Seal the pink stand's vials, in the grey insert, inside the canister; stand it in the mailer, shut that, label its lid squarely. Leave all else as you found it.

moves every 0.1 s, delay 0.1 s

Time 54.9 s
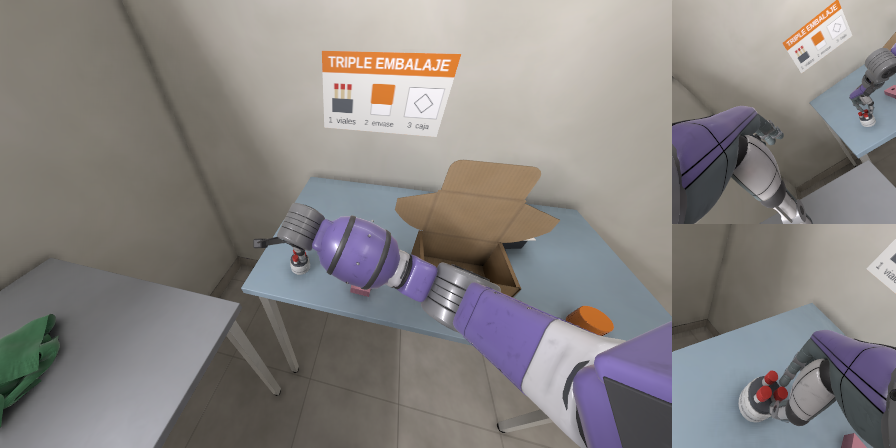C542 R477614350499600502489498599012t515528625i515566626m506543574r490540566e550583299 L393544283505597525479526406096t515512623i521394624m504394625r487393622e388513175

R500473500e498489510
R500474500
R500478500
R499486500
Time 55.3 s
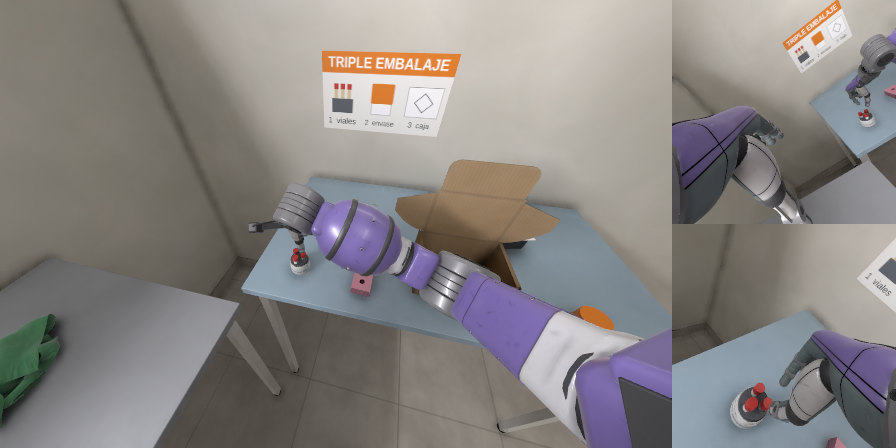C542 R477603350499600502488498599012t515528625i515566626m506543574r490540566e549579302 L393544283505597525479526406096t515512623i521394624m504394625r487393622e388513175

hold
R500500500
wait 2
Rt500496501i500506501m500500504
Rt500484502i500519502m499503520
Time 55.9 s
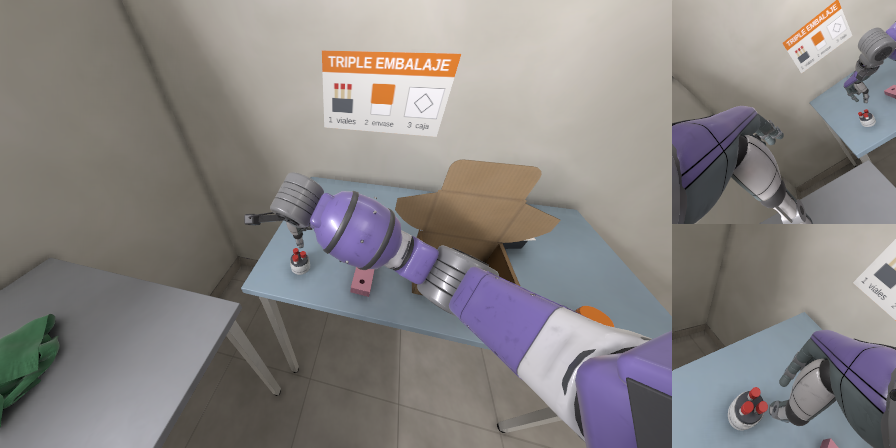C542 R477602350499600501488498599013t515527625i515567626m506543575r490540566e549579302 L393544283505597525479526406096t515512623i521394624m504394625r487393622e388513175

Rt500470501i502530501m498523542
Rt500466498i506531498m498555545
Rt500475496i506521496m500554529
Ri506511497m502542509
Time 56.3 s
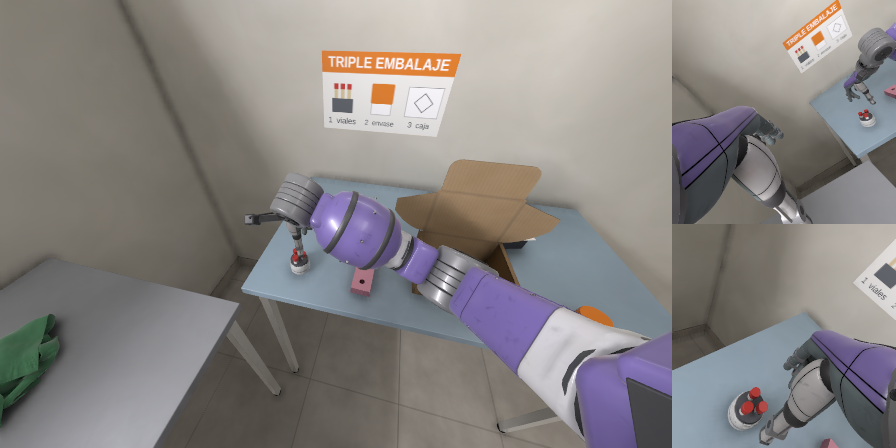C542 R477602350499600501488498599091t515491624i521601626m504594625r490540566e549579302 L393544283505597525479526406096t515512623i521394624m504394625r487393622e388513175

Rm502518500
hold
hold
hold
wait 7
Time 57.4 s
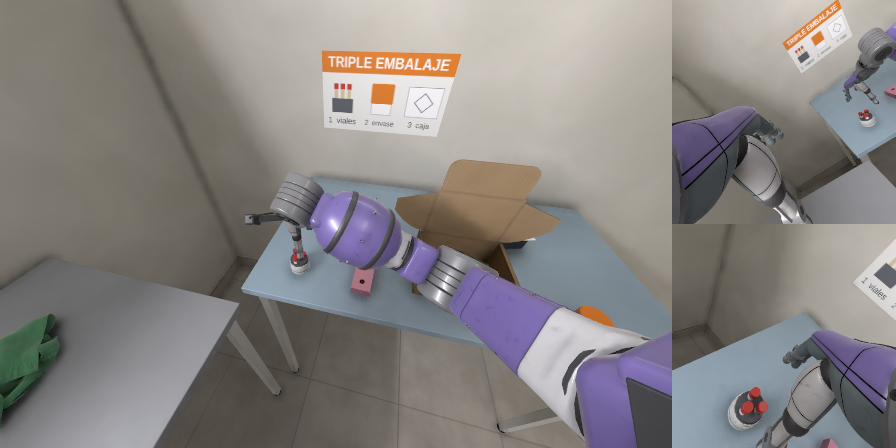C542 R477602350499600501488498599096t515488623i523604625m506606625r490540566e549579302 L393544283505597525479526406096t515512623i521394624m504394625r487393622e388513175

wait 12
R510498497499501499500t500502501i501500500m500498500
R522495494498502499500t500501501i501501500m500499500
R536492492497503499500
R544491489496503499500i500501500
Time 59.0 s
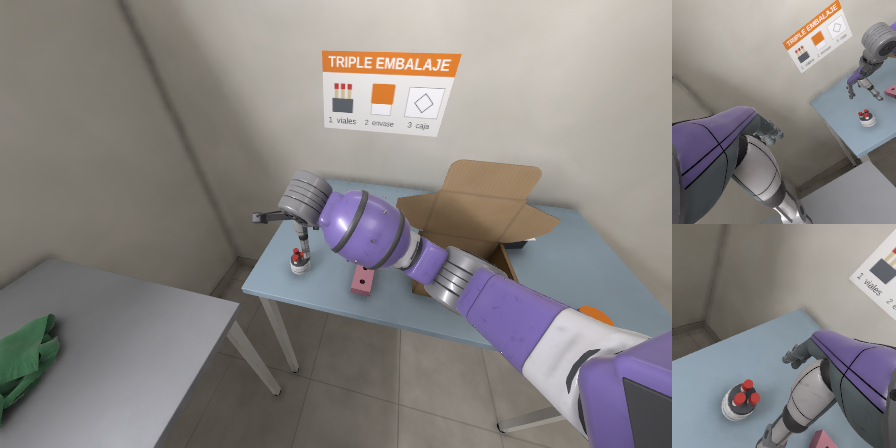C542 R485600348500600499491501600096t515489623i524604625m506605625r490540566e555579301 L393544283506597525479526406096t515512623i521394624m504394625r487393622e388513175

R550490488495504499500
R552490487494504498500t500501500i500499500m500499500e540494493
R554489487494505498500e541491492
R552488487494505498500i499500500m500498500e544485492
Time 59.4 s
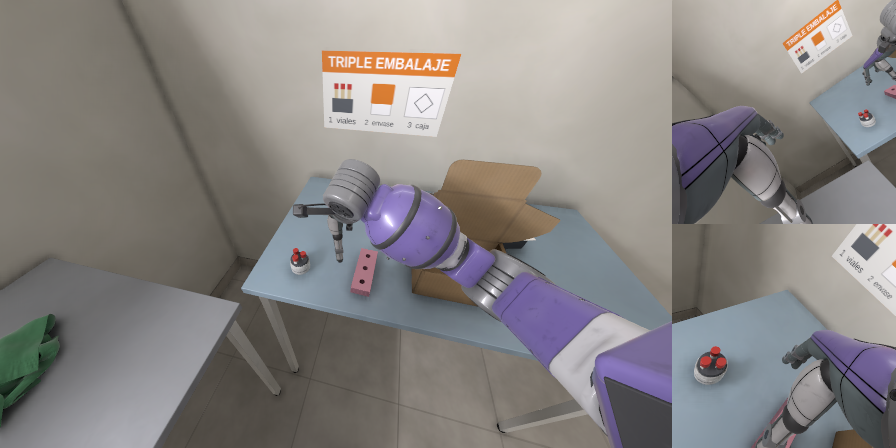C542 R507596342502600492497508600096t515490624i524601626m506604625r490540566e572578298 L393544283506597525479526406096t515512623i521394624m504394625r487393622e388513175

R552489487494504498500i500502499e550474493
R554488487494504498500t500501501m500498500e556463491
R553489487494505498500e551466485
R553489487494505499500t500502501i500502499
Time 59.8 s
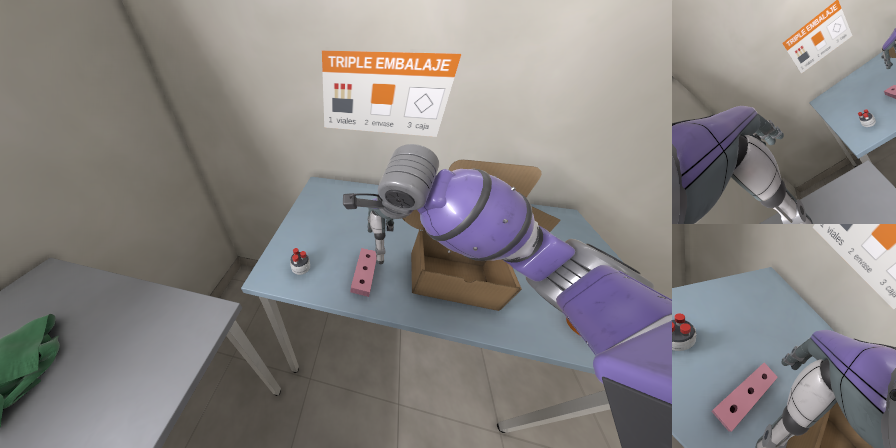C542 R529591336503599484503515599095t515491624i523599626m506602625r490540566e593565294 L393544283506597525479526406096t515512623i521394624m504394625r487393622e388513175

R553489487495505499500
R552490487495505498500t500502500m500498500
R554491486495507498500t500503501i501505499
R555494486496508498500t500507501i500503499m500496500r500501498
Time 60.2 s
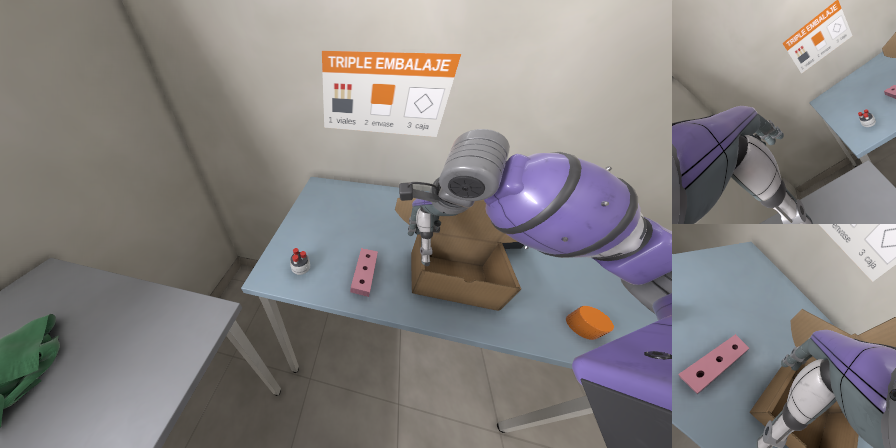C542 R551587330503597477512522597091t515493625i523598627m506601625r490540566e610552281 L393544283506597525479526406096t515512623i521394624m504394625r487393622e388513175

R554497486497511498500t500501500i501502499m500499500r500500501
R554499486498513498500t500502500i500503499m500498500r500500501e524415459 Le500500501
R554502486499516498500t500497499m501500500e510414462
R556504486500519497500t500499499i500503498m500499500e501428465
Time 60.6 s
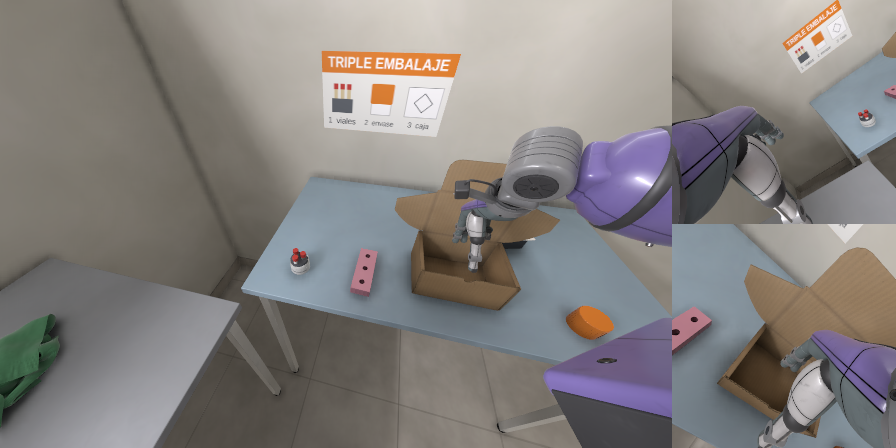C542 R573587325501597474529524592087t515496625i523598627m506599625r490540566e621521264 L393544283506597525479526406096t515512623i521394624m504394625r487393622e388513175

R554508485500522497500i500501499
R555511485502525496500t500501500i500501499m500499500
R553514486503528496500i501503498
R551516486504530496500i501504498m500499500
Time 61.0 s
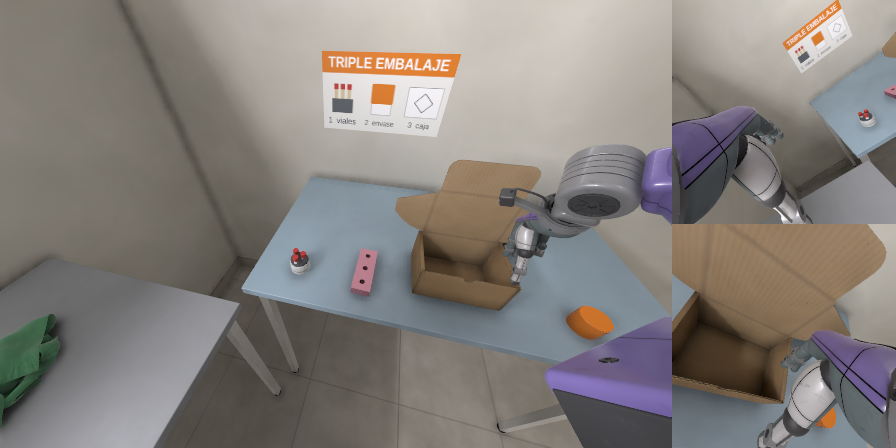C542 R595591319497597476560521577086t515496624i523595627m506598625r490540566e619505255 L393544283506597525479526406096t515512623i521394624m504394625r487393622e388513175

R548518486504531495500t500502500i501508498m500499500
R544520486505532495500t500507501i500506499m500497501r500500498
R543521487505532494500t500501500i500503498m500499500r500501500
R542521488505532495500m500499500r500500501
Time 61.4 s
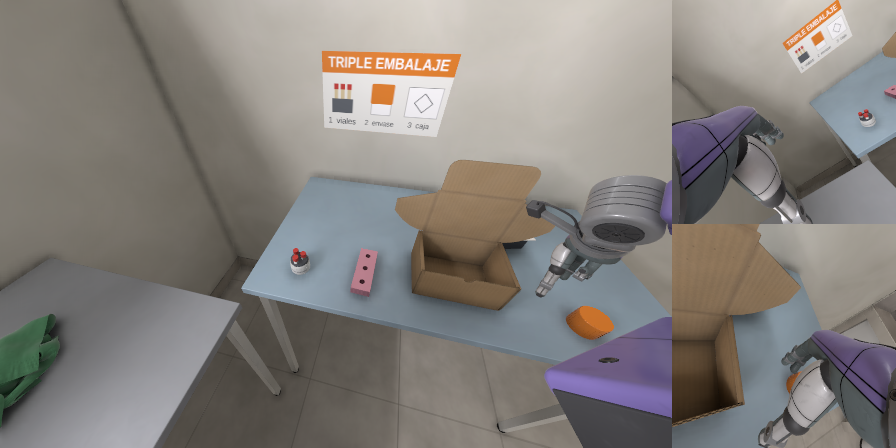C542 R616600313494599486592511539083t515500625i524599626m506596625r490540565e619504253 L393544283506597525479526406096t515512623i521394624m504394625r487393622e388513175

R542521488505532495500i500497500r500500501
R542522487506532495500i500498500
R542523486506532494500t500504500m500497500r500500499
R539521487505529495500t500501500m500499500
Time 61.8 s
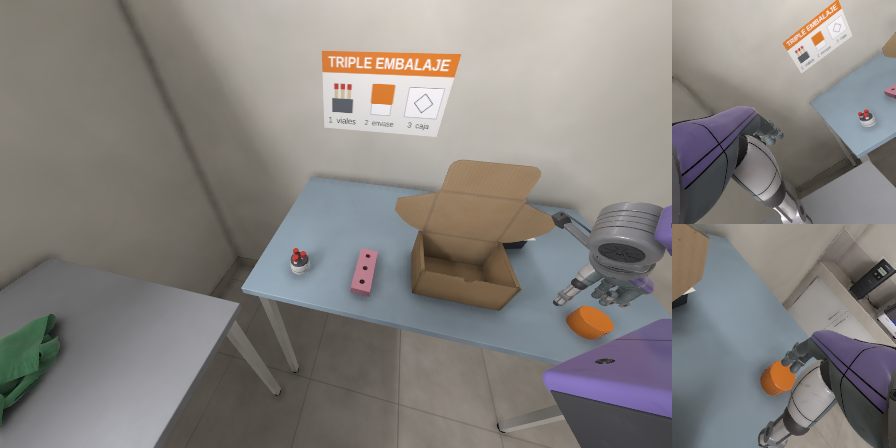C542 R633610308497600496600503494081t515500625i523597626m506594625r490540566e620509256 L393544283506597525479526406096t515512623i521394624m504394625r487393622e388513175

R534517490504524496500t500501500m500499500
R526513492503518497500t500498500i500498500m500501500
R514508496501510498500t500499500r500500501
hold
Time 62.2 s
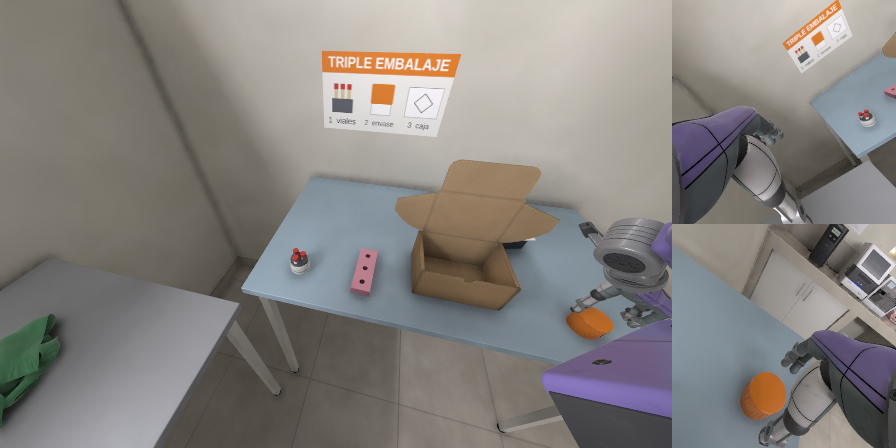C542 R642614305500600500596500473081t515499625i523595626m506595625r490540566e621514258 L393544283505597525479526406096t515512623i521394624m504394625r487393622e388513175

R500500500
hold
R501501500t500502500i500498500m500497500
R503504503t500507500i500493500m500495500
R504509505t500505500i500491500m500495500
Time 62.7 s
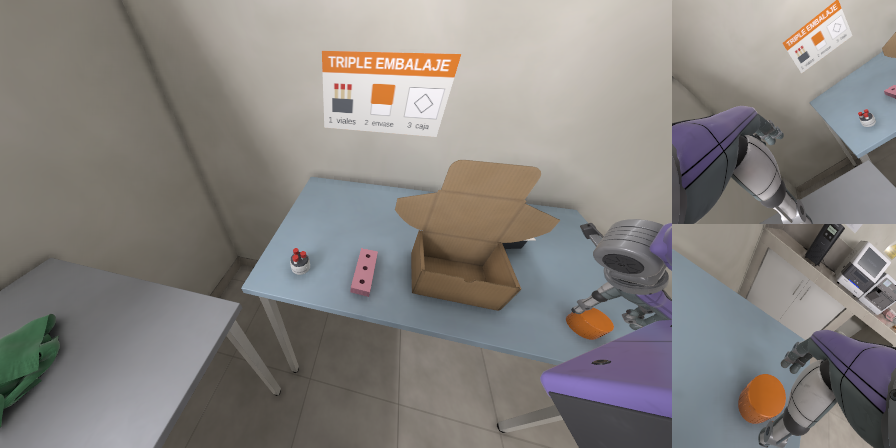C542 R643614305500600500596500473079t515500625i523594626m506594625r490540566e621515258 L393544283505597525479526406096t515512623i521394624m504394625r487393622e388513175

R504513505t500504500i500496500m500495500
R503515503t500504500i500497500m500495500
R501515502
R500514501t500501500i501500500m500499500
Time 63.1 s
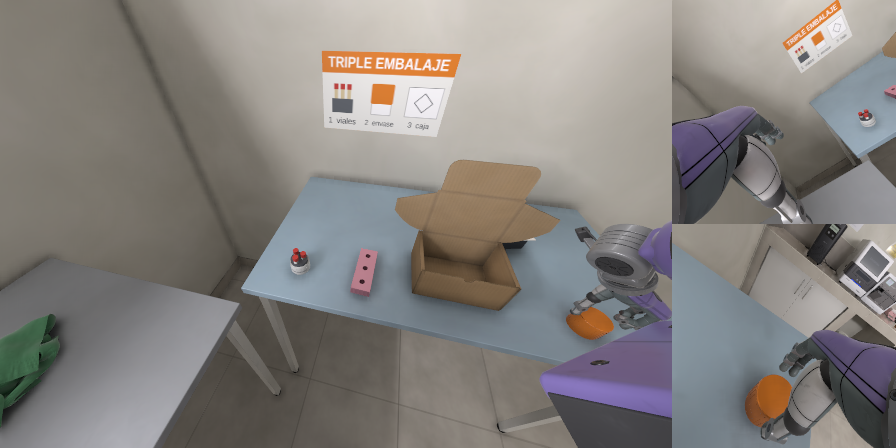C542 R644620307500600500596500473066t515506625i523587626m506587625r490540566e621520261 L393544283505597525479526406096t515512623i521394624m504394625r487393622e388513175

R500509500t500507500i500496500m500496500r500500498
Rt500501500i500500499m500499500r500500499
Rt500509500i499496500m500495500r500500498
R500500500t500500499i500499500m500498500r500500501
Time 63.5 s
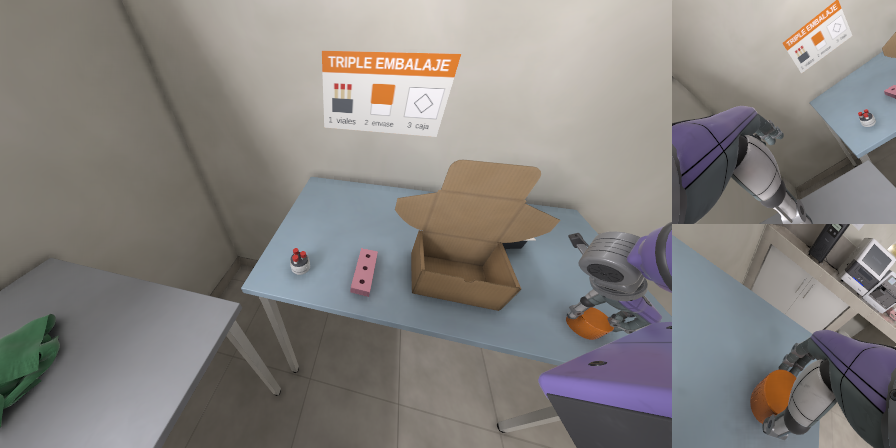C542 R644623307500600500596500473059t515510625i524584625m506584625r490540565e622521261 L393544283505597525479526406096t515512623i521394624m504394625r487393622e388513175

Rt500503500i500495500m500495500
Rt500498500i500495500m501500500
Ri500495500
Rt500501500i501500500m500499500
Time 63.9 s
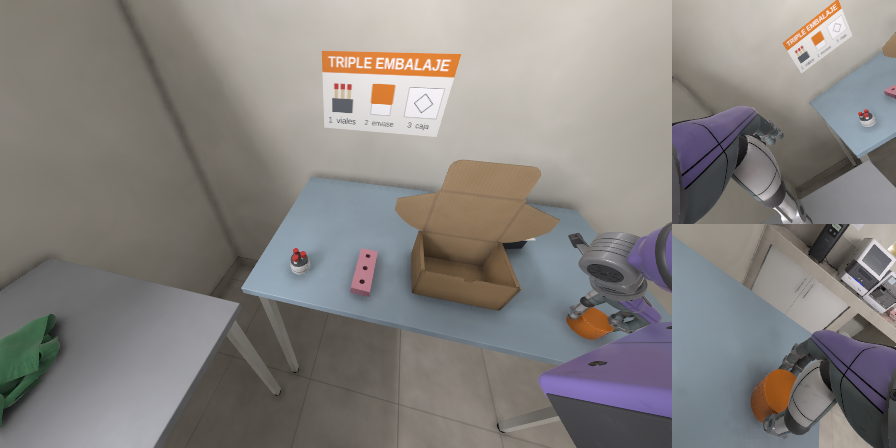C542 R644623307500600500596500473056t515510625i523580625m507582625r490540566e622521261 L393544283505597525479526406096t515512623i521394624m504394625r487393622e388513175

Rt500510499i500497500m499495499r500500499
Rt501519497i499494499m499491498r500500497
Rt501523497i499490499m500489498
Ri499489499r500500497
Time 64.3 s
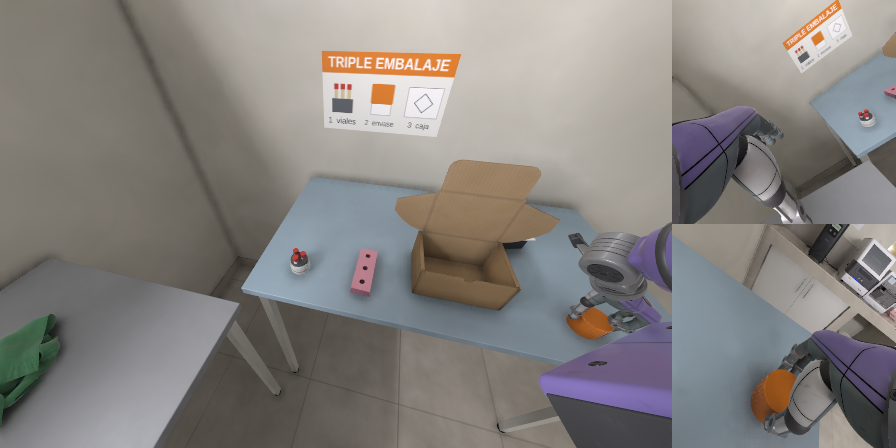C542 R644623307500600500596500473052t515513624i524580625m506581625r490540564e622521261 L393544283505597525479526406096t515512623i521394624m504394625r487393622e388513175

Rt501522497i499488499m500487498r500500497
hold
Rr500500497
hold
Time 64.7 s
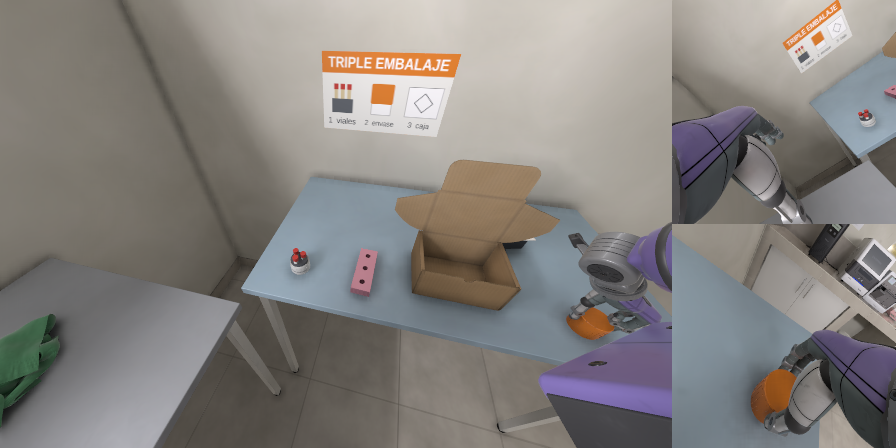C542 R644623307500600500596500473051t515513624i524579626m506580625r490540559e622521261 L393544283505597525479526406096t515512623i521394624m504394625r487393622e388513175

Rm500489497r500501497
hold
R500498500
R500489500r500501498
R497479501500498500500
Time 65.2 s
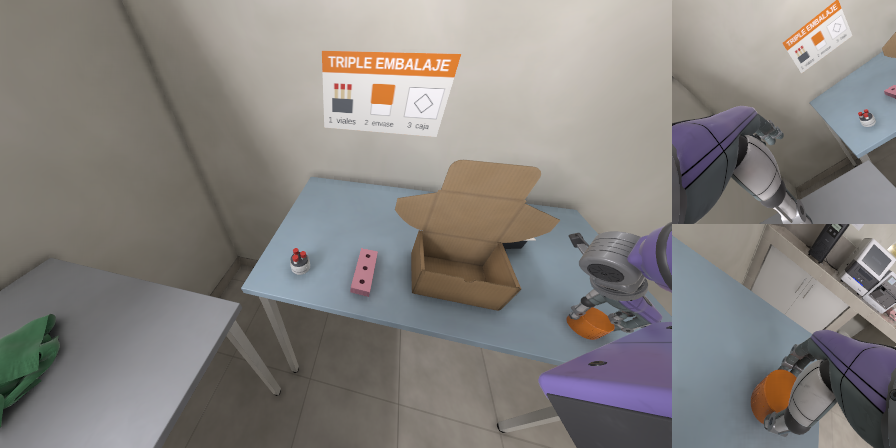C542 R644621307500600500596500473051t515513624i524579626m506580625r490542557e621520261 L393544283505597525479526406096t515512623i521394624m504394625r487393622e388513175

R487473505497490502500
R475471510493481504500
R466472513490474506500
R463475514490472506500
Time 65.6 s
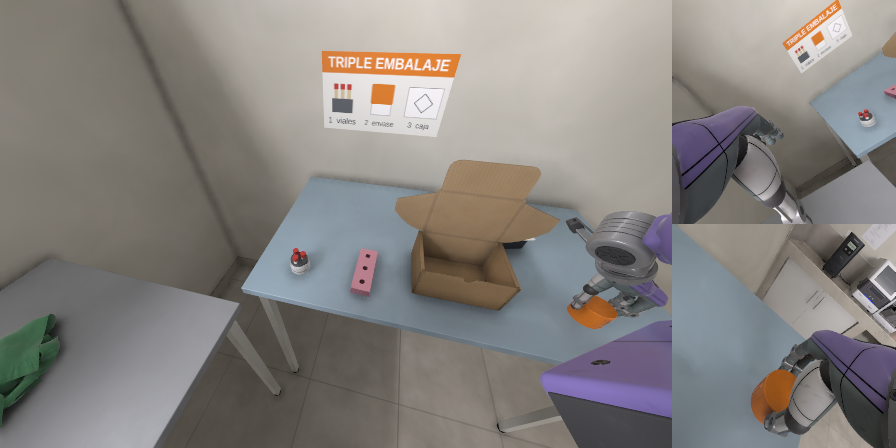C542 R635610310496600491600503496051t515513624i524579626m506580625r490542556e621513258 L393544283505597525479526406096t515512623i521394624m504394625r487393622e388513175

R462476515489471507500
R462476515489470507500
R463478514489470507500e500500499
R462478515489469507500e501504501
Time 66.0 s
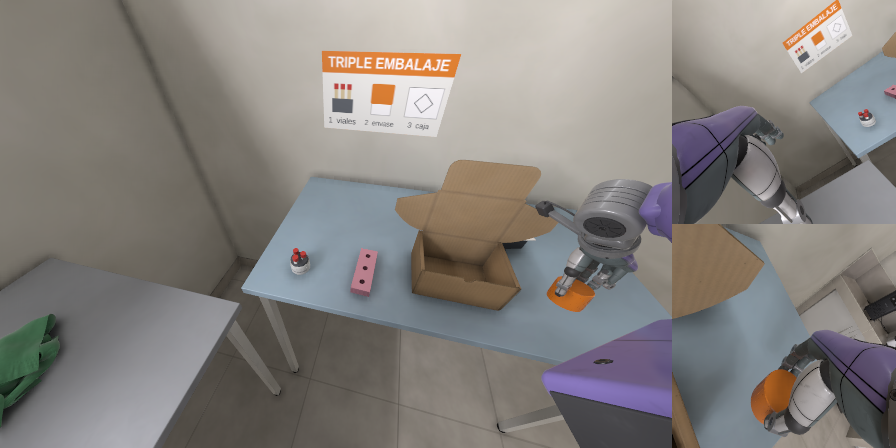C542 R620600315495596474592514536051t515513624i524579626m506580625r490542556e620510257 L393544283505597525479526406096t515512623i521394624m504394625r487393622e388513175

R461479515490469507500
R459480515490469507500
R456482514491470506500
R453484514492470506500
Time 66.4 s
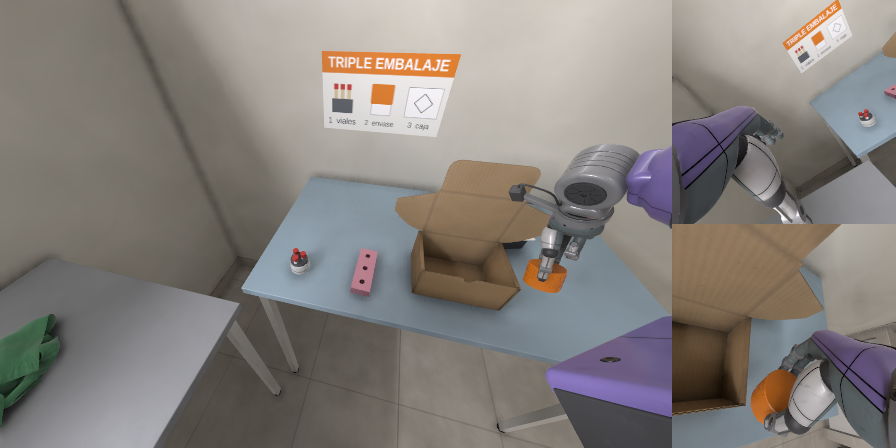C542 R600590322503591459562531572051t515513624i524579626m506580625r490542556e621515260 L393544283505597525479526406096t515512623i521394624m504394625r487393622e388513175

R451487514493470507500
R449489515494469507500
R447492514496470507500
R446495514497471507500
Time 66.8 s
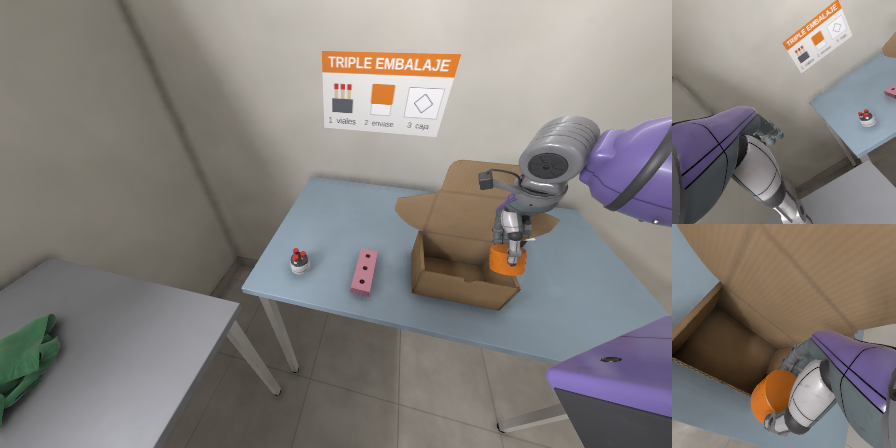C542 R582586327512589455528540587051t515513624i524579626m506580625r490542556e619533270 L393544283505597525479526406096t515512623i521394624m504394625r487393622e388513175

R446499512499472507500
R445502511500472507500e477539529
R445505510501472508500
R445507511502472509500
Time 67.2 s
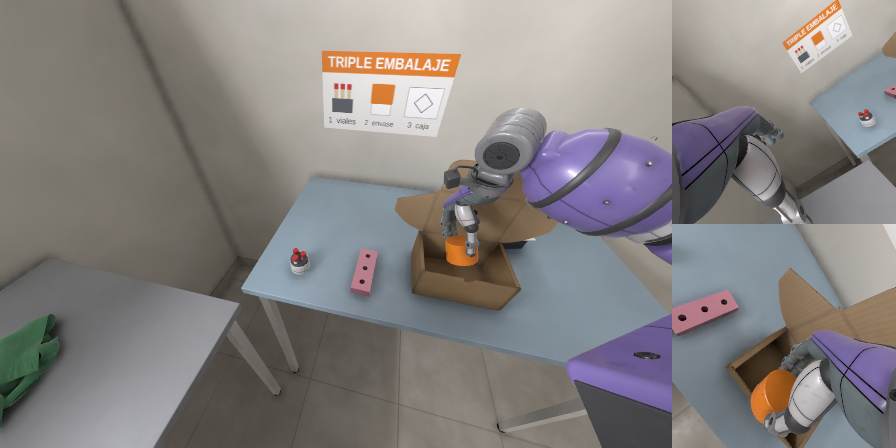C542 R560586332520590461488542590051t515513624i524579626m506580625r490542556e610551283 L393544283505597525479526406096t515512623i521394624m504394625r487393622e388513175

R446508511503472509500
R446508510503472509500
R447508510503472509500
R447509510503472510500
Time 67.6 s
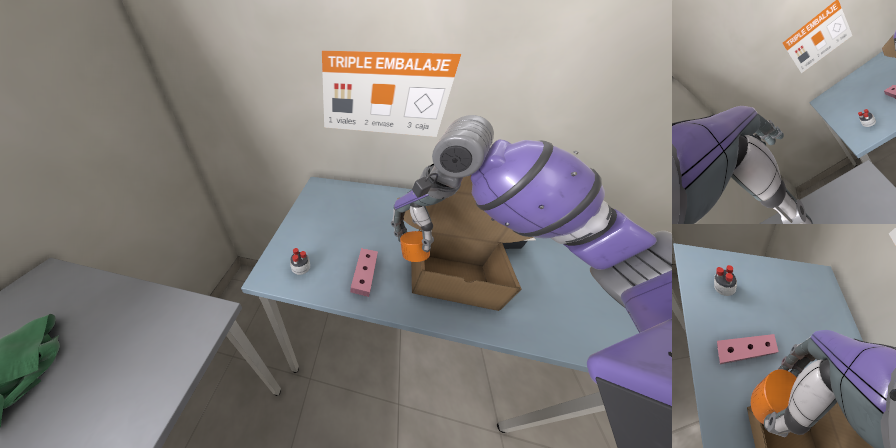C542 R537590336522594473448534578051t515513624i524579626m506580625r490542556e598561291 L393544283505597525479526406096t515512623i521394624m504394625r487393622e388513175

R446508510504471510500
R447508509504472510500
R447508510504472509500
R448508510503472509500
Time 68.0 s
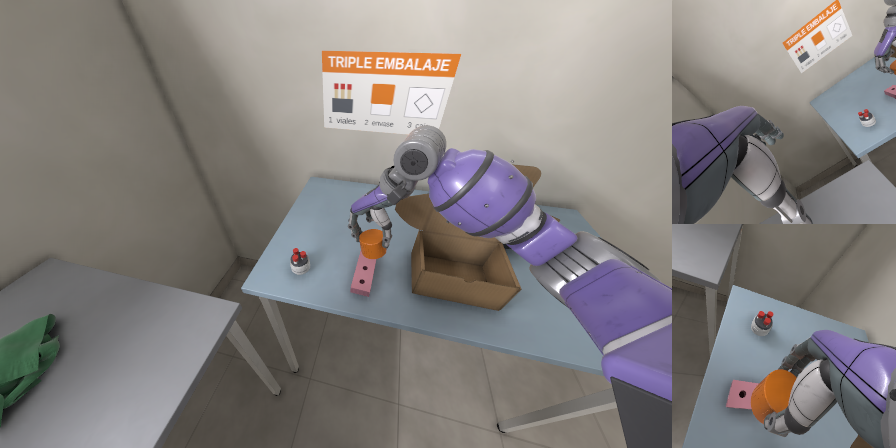C542 R515593341518598486417522552051t515513624i524579626m506580625r490542556e585567298 L393544283505597525479526406096t515512623i521394624m504394625r487393622e388513175

R447508510503473509500
R448508510503474509500
R449509511503475508500
R448509511504475508500
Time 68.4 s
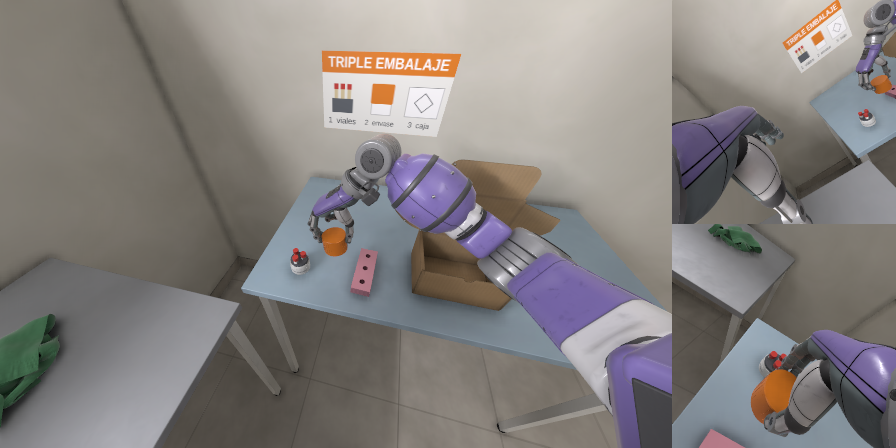C542 R493597346509599495402510517051t515513624i524579626m506580625r490542556e568570305 L393544283505597525479526406096t515512623i521394624m504394625r487393622e388513175

R450509510504477508500
R454511509503479507500
R471515506502487504500
R486519503501494502500
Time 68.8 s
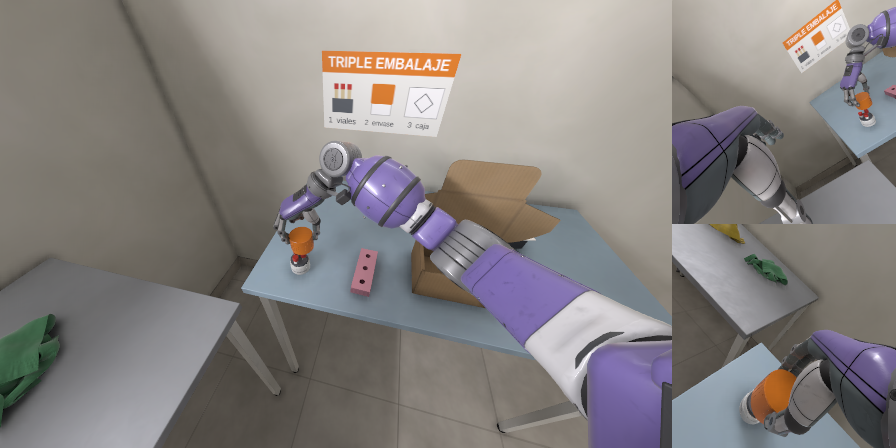C542 R475602349501600500401501489051t515513624i524579626m506580625r490542556e551570308 L393544283505597525479526406096t515512623i521394624m504394625r487393622e388513175

R498514501
R501507500
hold
Rt502523496i498489498m500489498r500501500
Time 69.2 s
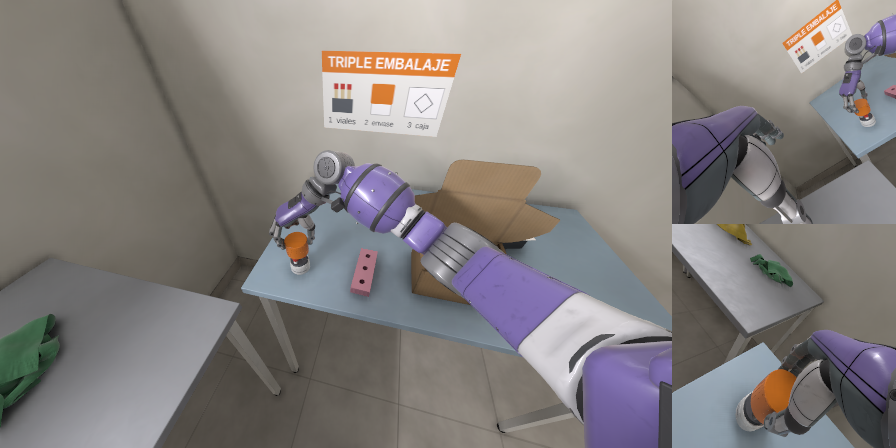C542 R474606350500600500401500488051t515513624i524579626m506580625r490542556e550571307 L393544283505597525479526406096t515512623i521394624m504394625r487393622e388513175

R500500500
R500506499
R501514497
R501520497
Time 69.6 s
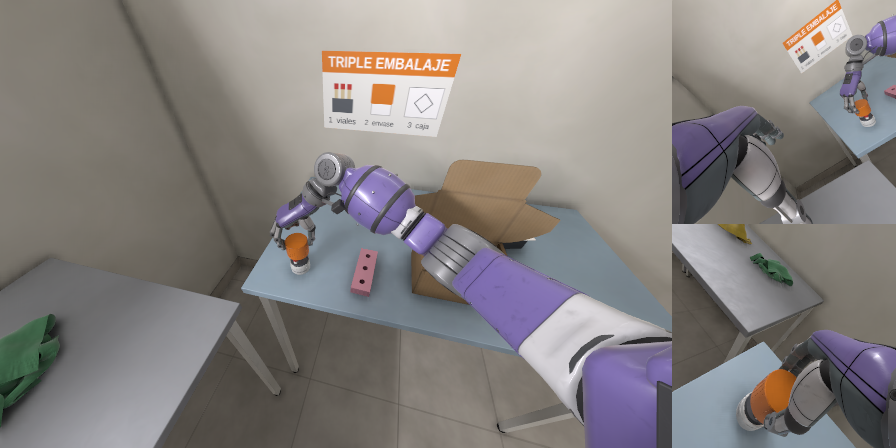C542 R474608349500600500401500488051t515513624i523579625m506580625r490543556e551573306 L393544283505597525479526406096t515512623i521394624m504394625r487393622e388513175

R501521499
R500516500500500501500
R500511500
R500505500
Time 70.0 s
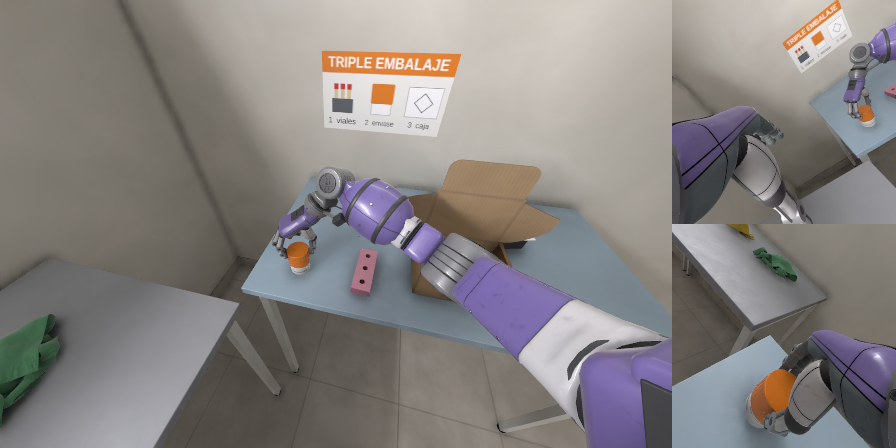C542 R474615349499600500401499488052t515513624i523579625m506580625r490543556e551575305 L393544283505597525479526406096t515512623i521394624m504394625r487393622e388513175

hold
hold
hold
hold
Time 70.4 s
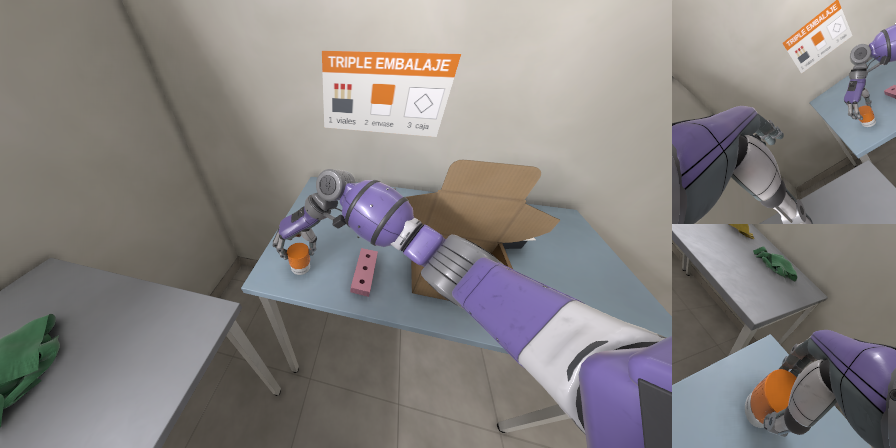C542 R474615349499600500401499488051t516513624i523579625m506580625r490543556e551575305 L393544283505597525479526406096t515512623i521394624m504394625r487393622e388513175

hold
R500502500t501528495i499486498m500487497
Rt503541488i499479496m500480494
R500503500t503543487m500479494
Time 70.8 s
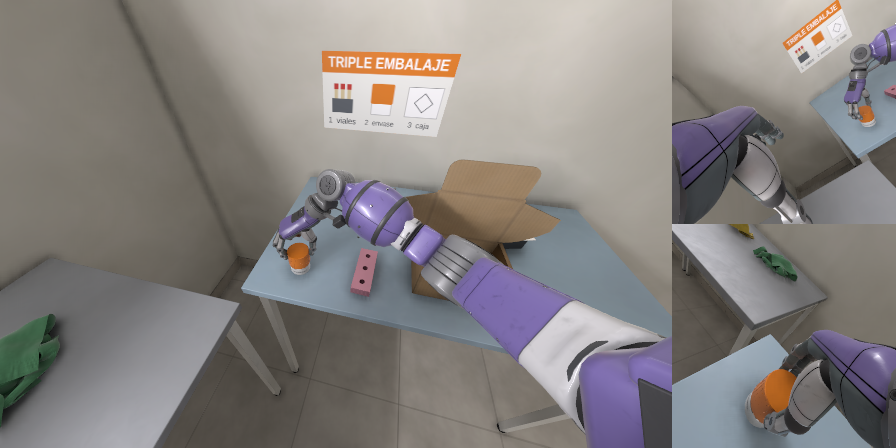C542 R474615349499600500401499488051t515513624i523579625m506580625r490543556e551575305 L393544283505597525479526406096t515512623i521394624m504394625r487393622e388513175

Rt503544486i498477495m500478494
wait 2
R500504500
R500506500500502500500
R500506500500513500500
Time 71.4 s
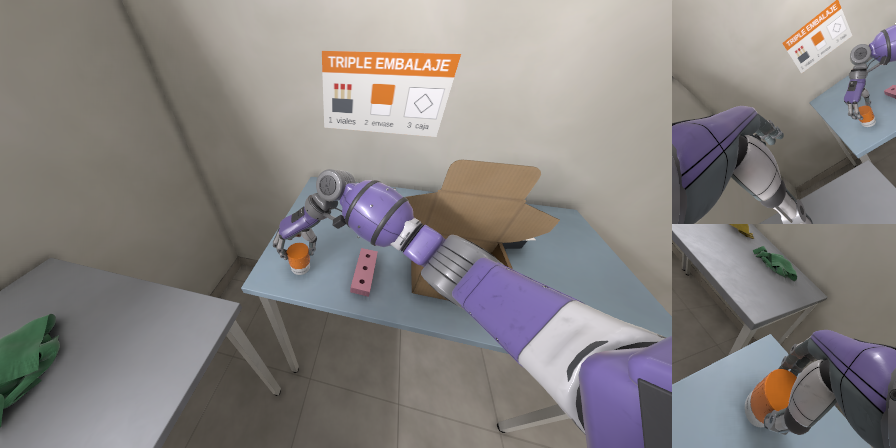C542 R474615349499600500401499489050t515514625i524578625m507580625r490543556e551576305 L393544283505597525479526406096t515512623i521394624m504394625r487393622e388513175

R500506500500526499500
R500506500499541499500
R500506500499551500500
R501506500500556501500
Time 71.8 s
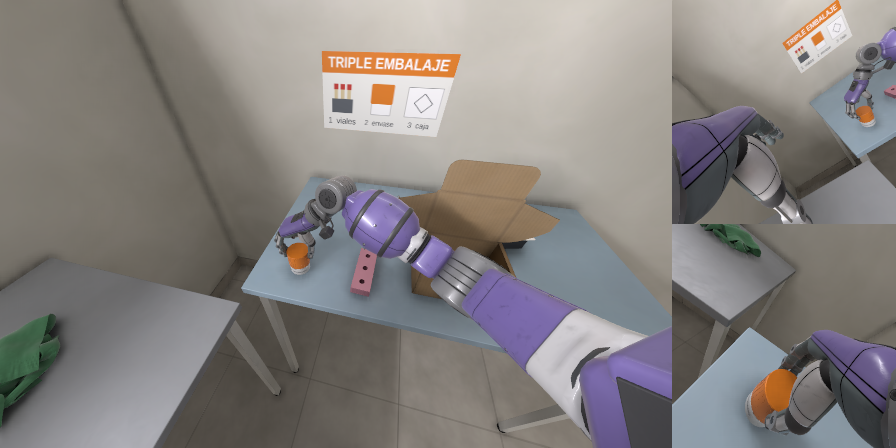C542 R474616349500600500408500539050t514514624i524578625m507580625r490543556e556581300 L393544283506597525479526406096t515512623i521394624m504394625r487393622e388513176

R501506500500556500500
R501506500500556500500t505544486
R501506500500556500500
R501505500500556500500
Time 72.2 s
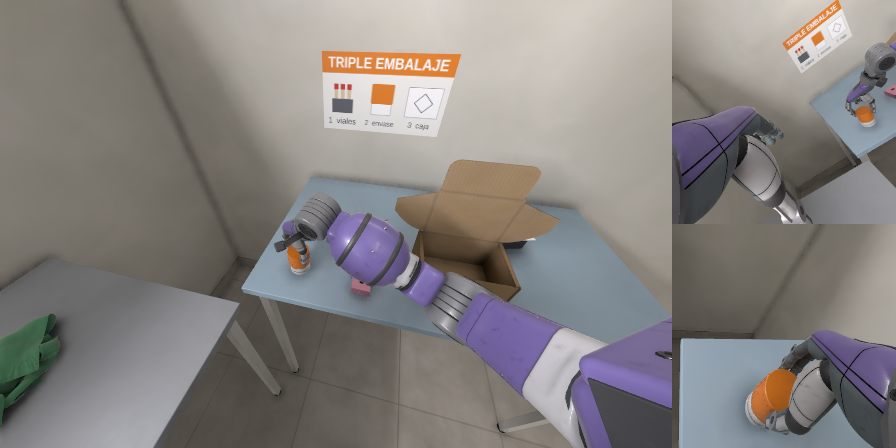C542 R474616349499600501471499596050t515514624i524578625m507580625r490543556e548589293 L393544283505597525479526406096t515512623i521394624m504394625r487393622e388513175

R501505500499557500500
R501505499499551499500
R500505498500541499500e462495496
R500505498500525499500
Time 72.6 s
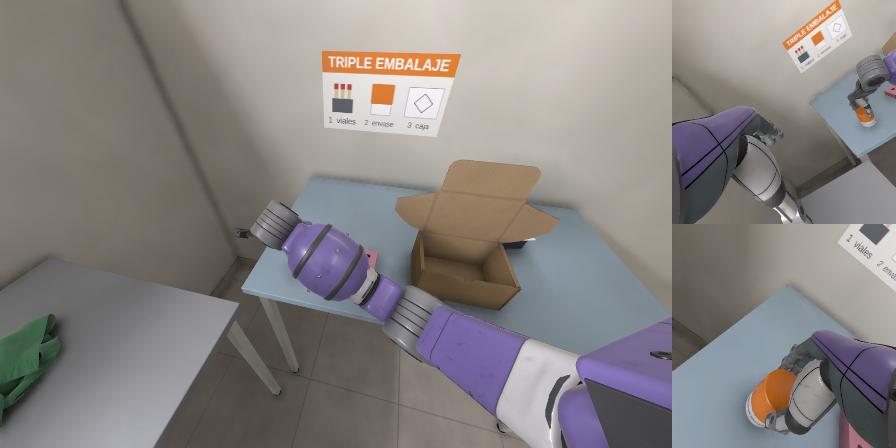C542 R474616349499600501531500595050t515514624i524579625m507580625r490543556e530590290 L393544283505597525479526406096t515512623i521394624m504394625r487393622e388513175

Rt506544486
hold
hold
hold
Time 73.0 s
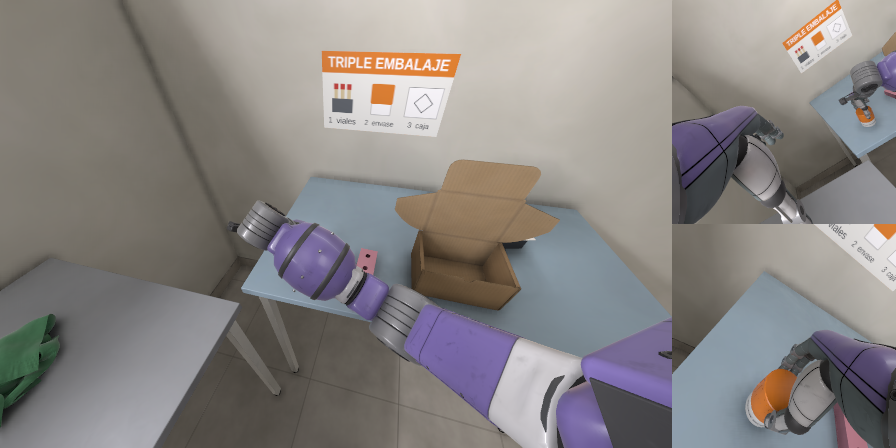C542 R474616349499600501539499592050t515514625i524579625m507580625r490543556e528589290 L393544283505597525479526406096t515512623i521394624m504394625r487393622e388513175

R500494499
R502483499
R512469500500495500500
R525463499500489500500
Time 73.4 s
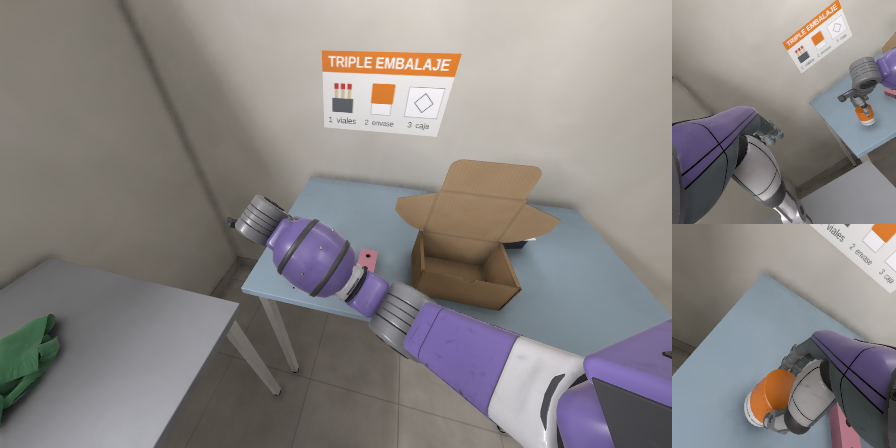C542 R476609349500600500537500593050t517514625i524579625m507579625r490543556e530588291 L393544283506597525479526406096t515512623i521394624m504394625r487393622e388513175

R535461498500484500500
R538462498499482500500
R539462499499480500500
R540461499500480500500e541489511
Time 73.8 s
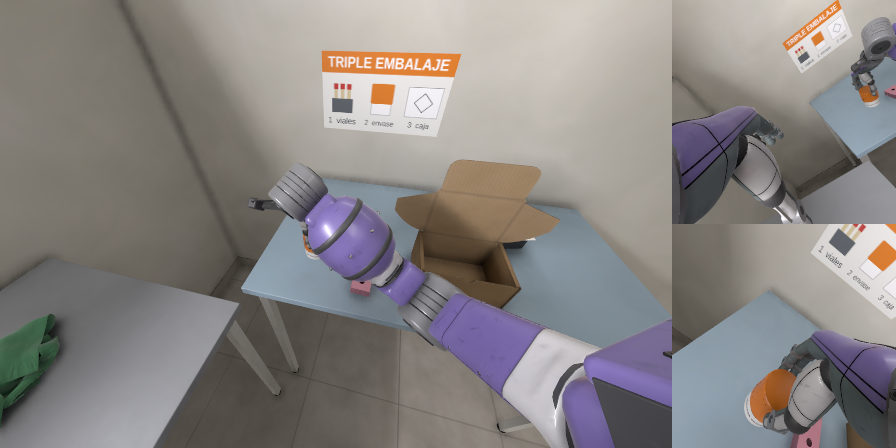C542 R491593348499600500513500599050t517514625i524579625m507579625r490543556e544587295 L393544283506597525479526406096t515512623i521394624m504394625r487393622e388513175

R541461499500480499500
R541461498500480499500
R540462498499479500500e541481509
R539463499499479500500e550471510
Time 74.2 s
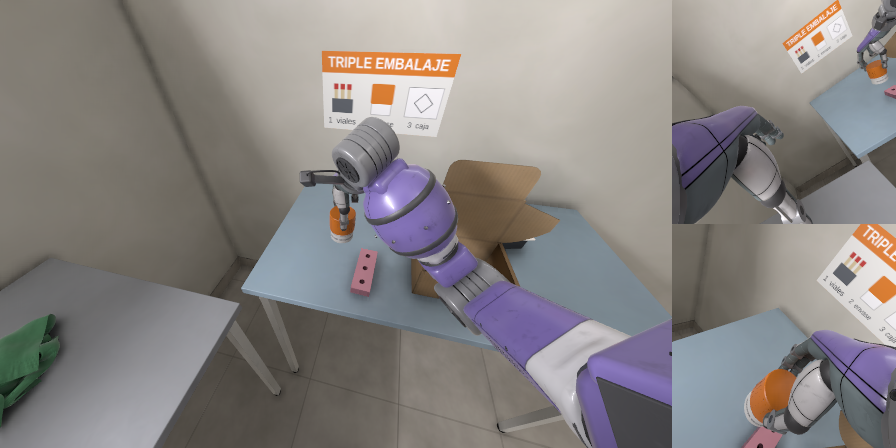C542 R509576347500600500480500598050t517514625i524579625m507579625r490543556e561581299 L393544283506597525479526406096t515512623i521394624m504394625r487393622e388513175

R541461499500479500500e558461508
R541461499500480500500e560456503
R540462499499480500500e557454496
R540461499499480500500e553453490
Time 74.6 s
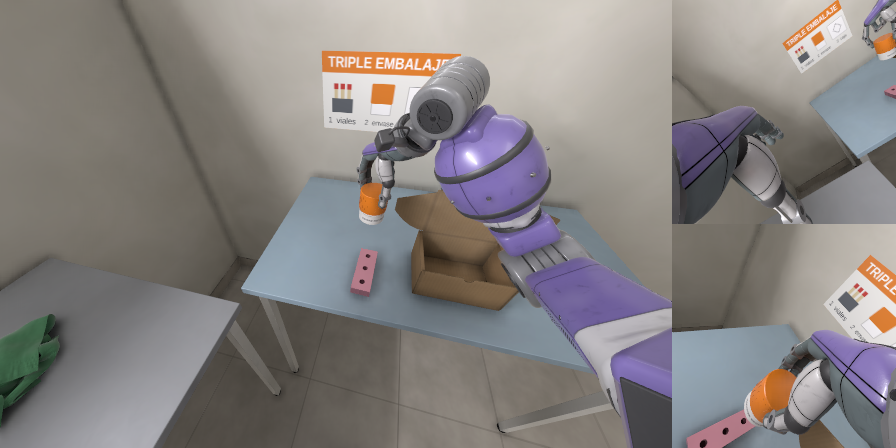C542 R526560347501600501452500587050t517514625i524579625m507579625r490543556e584564301 L393544283506597525479526406096t515512623i521394624m504394625r487393622e388513175

R541460499499480501500e544458487
R540462499499481501500e531468489
R539463499499481501500e525470489
R536465499499483500500e517473492
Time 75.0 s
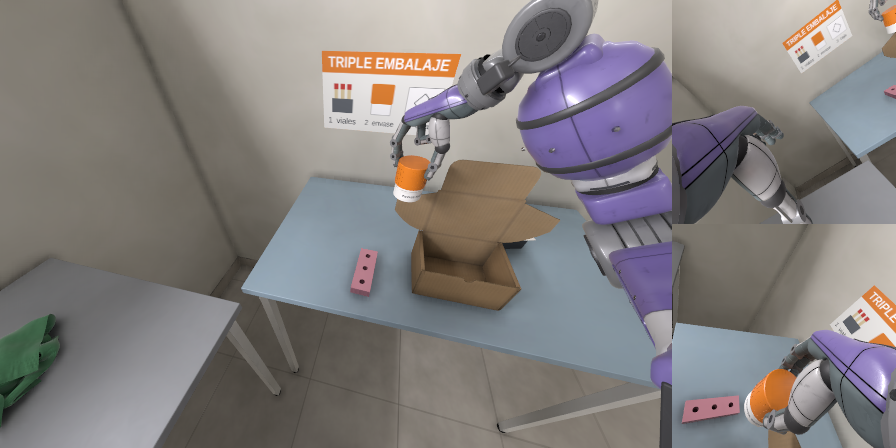C542 R540546346500600500432500573050t517514625i524579625m507579625r490543556e599549296 L393544283506597525479526406096t515512623i521394624m504394625r487393622e388513175

R531470499500486500500e512477494
R522479499500489500500e509483495
R512489499e506489497
R504496500t503544486
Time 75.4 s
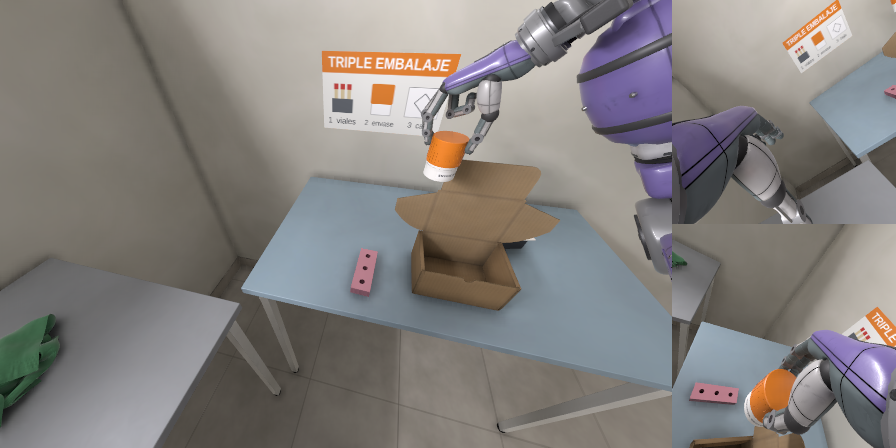C542 R550537345500600500421500562050t517514625i524579625m507579625r490543556e603541293 L393544283505597525479526406096t515512623i521394624m504394625r487393622e388513175

hold
R500500500500500500500
R500500500
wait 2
B501497495
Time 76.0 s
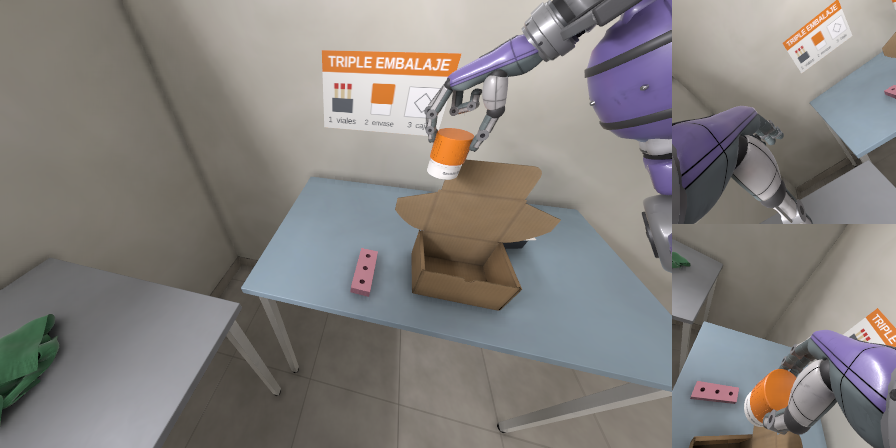C542 R550536345500600500421500562050t517514625i524578625m507579625r490543556e603541293 L393544283505597525479526406096t515512623i521394624m504394625r487393622e388513175

B501492487
B501486477
B502480468
B502474459
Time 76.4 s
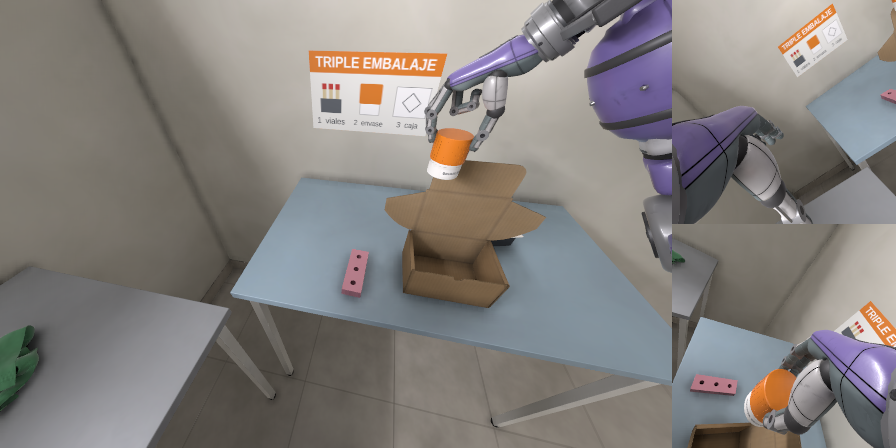C542 R550536345500600500421500562050t517514625i524578625m507579625r490543556e601541295 L393544283506597525479526406096t515512623i521394624m504394625r487393622e388513173

B503470452
B503467447
Rt502544486 B503465443
B502463441
